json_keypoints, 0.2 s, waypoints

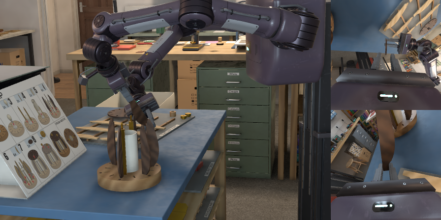R 470 -101 80, -16 87 -47, 89 -8 -45, 17. L 545 -10 212, -43 -49 -76, 16 -87 47, 26. Base. Camera 668 1697 574, -14 -96 -24, -99 15 -4
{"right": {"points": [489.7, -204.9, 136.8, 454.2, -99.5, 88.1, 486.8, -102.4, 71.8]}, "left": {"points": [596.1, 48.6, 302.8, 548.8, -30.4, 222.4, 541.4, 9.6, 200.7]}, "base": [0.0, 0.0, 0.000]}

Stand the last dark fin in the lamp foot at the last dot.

{"right": {"points": [489.4, -204.8, 137.0, 461.3, -100.1, 84.6, 479.2, -101.7, 75.6]}, "left": {"points": [587.6, 39.7, 289.0, 540.3, -39.3, 208.6, 532.8, 0.6, 186.9]}}
